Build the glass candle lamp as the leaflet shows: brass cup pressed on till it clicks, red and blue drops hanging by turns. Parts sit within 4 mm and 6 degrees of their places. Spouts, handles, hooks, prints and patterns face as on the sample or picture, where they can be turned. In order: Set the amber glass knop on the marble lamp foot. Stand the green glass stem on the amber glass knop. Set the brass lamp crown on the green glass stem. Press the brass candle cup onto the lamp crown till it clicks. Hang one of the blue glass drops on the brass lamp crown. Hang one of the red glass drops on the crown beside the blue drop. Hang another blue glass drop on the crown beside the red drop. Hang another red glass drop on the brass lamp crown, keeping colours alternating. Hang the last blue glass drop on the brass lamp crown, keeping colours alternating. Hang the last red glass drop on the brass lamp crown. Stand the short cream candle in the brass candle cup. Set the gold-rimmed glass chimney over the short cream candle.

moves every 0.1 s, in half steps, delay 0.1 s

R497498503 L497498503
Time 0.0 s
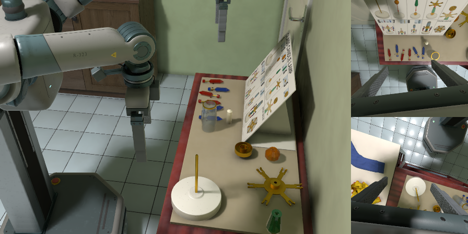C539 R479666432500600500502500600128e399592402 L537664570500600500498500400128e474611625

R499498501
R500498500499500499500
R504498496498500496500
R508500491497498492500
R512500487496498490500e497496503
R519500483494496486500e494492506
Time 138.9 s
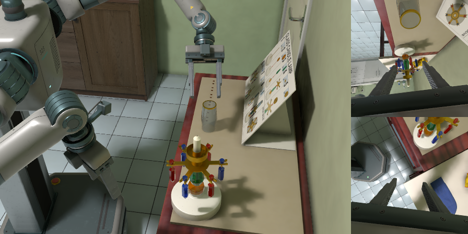C539 R455688416515598515569501428075e373658377 L523695520498557418600500498075e476633644

L521550631
L516554607
L511554569
L506548537
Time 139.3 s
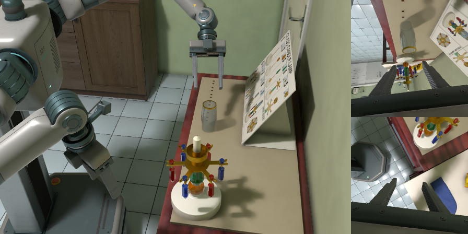C539 R455688416515598515569500428075e373658377 L527704540498557418600500498075e472642656

L502532513
L499518504
hold
hold
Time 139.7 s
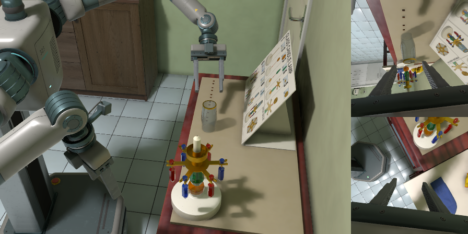C539 R455688415515598515569501428075e373658377 L527709543498557418600501498075e472645657

hold
L500522489
L499546475
L498572462
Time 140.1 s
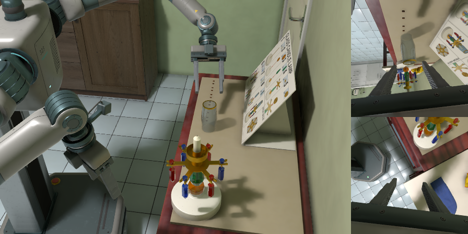C539 R455688416515598515569500428075e373658377 L527712541498557418600500498075e473647655

L498584456e525554460
L496590455e526554453
Re506500500 L495586456e523556453
L496574463
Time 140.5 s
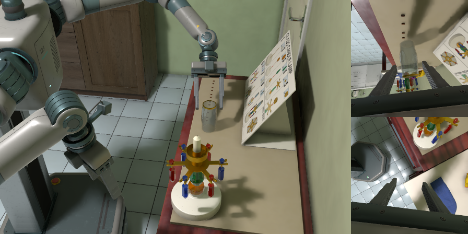C539 R455688416515598515569501428075e373658377 L527727534498557418600501498075e477655649

L497554472
L498532484
hold
hold
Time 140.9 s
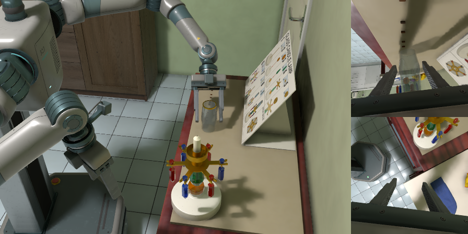C539 R455688416515598515569501428075e373658377 L527734530498557418600501498075e478661645

hold
hold
L499498501500500500497
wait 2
L499498501499500499497
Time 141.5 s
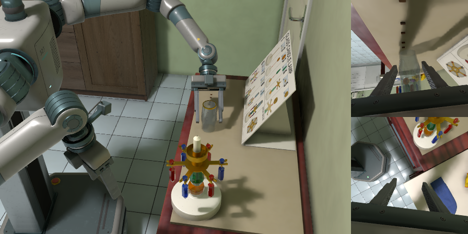C539 R455688416515598515569501428075e373658377 L527734530498557418600500498072e478661645

hold
L496498502500500500497
hold
L499498501501500499497
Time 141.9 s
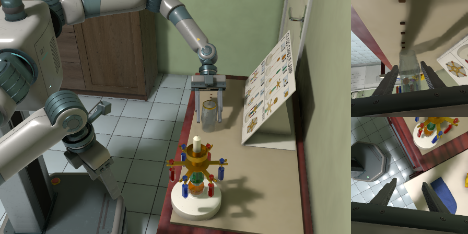C539 R455688416515598515569501428075e373658377 L527734530498557418600500498066e478661645

L499498501
L499498501500500500497
hold
L499498501500500500497
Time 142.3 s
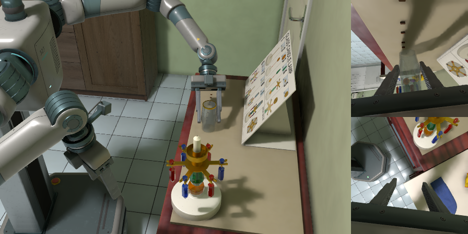C539 R455688415515598515569501428075e373658377 L527734530498558418600500498060e478661645

hold
L497498503500500500497
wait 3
L499498501
hold
hold
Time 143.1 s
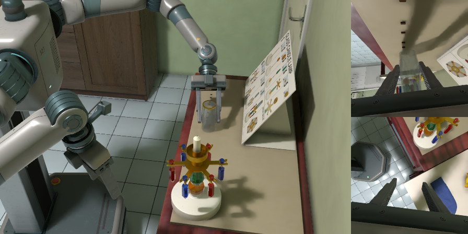C539 R455688416515598515569500428075e373658377 L527734530498558418600500498057e478661645

L499476501
L497454500
L494422489
L491402475
L486392448
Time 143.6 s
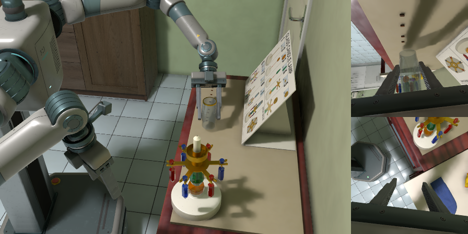C539 R455688416515598515569501428075e373658377 L527727529498558418600500498057e478653645

L482390427e512416450
L477392409
L475396399
L474398394
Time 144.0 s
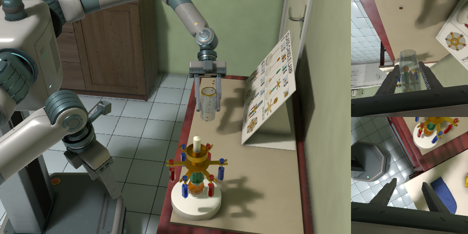C539 R455688415515598515569501428075e373658377 L524709517498558418600500498057e480639636

L472400393
L474400394
L474400394
L474400394499500499500
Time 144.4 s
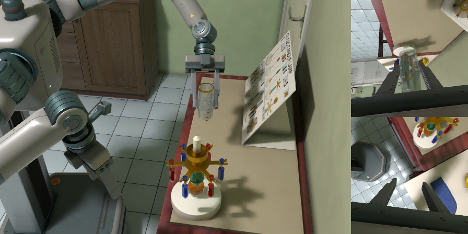C539 R455688415515598515569501428075e373657377 L521693499498558418600500498057e480627623

L472400393e490434404
L472400393e485436400
L472400393e481440399
L474404392e479450397
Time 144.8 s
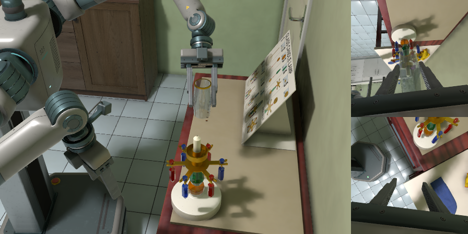C539 R455688415515598515569500428075e373658377 L517677481498558418600500498057e478616607

L475412393e478460396
L478428399e481474399
L481446407e482486406
L486470425e490500421
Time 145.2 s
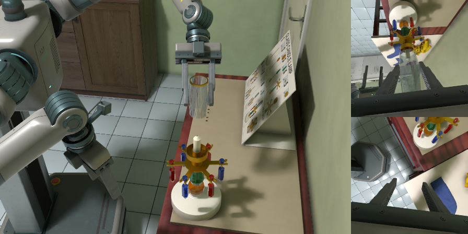C539 R455688415515598515569500428075e373658377 L513664463498558419600500498057e475610591

L490486444e493508438
L495496468e498510459
L497498486
hold
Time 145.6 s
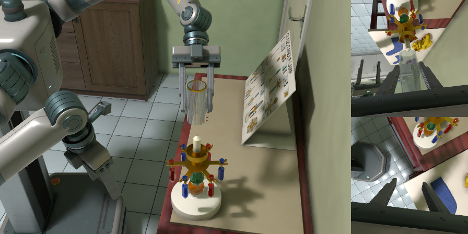C539 R455688415515598515569501428075e374658377 L512662454498558418600500498057e473610584

hold
hold
L497498483
L496502463
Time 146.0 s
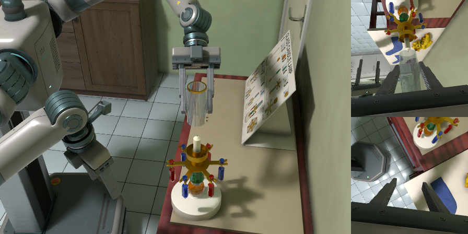C539 R455688416515598515569500428075e373658377 L512662453498557418600500498057e473610583

L496510452
L496520455
L497540472
L497556489
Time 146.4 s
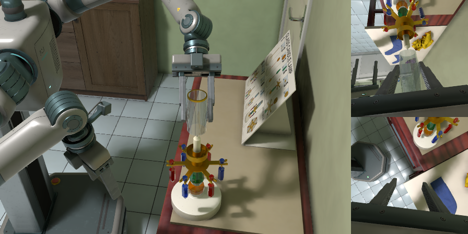C539 R455688415515598515569501428075e373658377 L512665445498558418600500498057e473614576

L499566499
L497566503
L497554503
L497540503
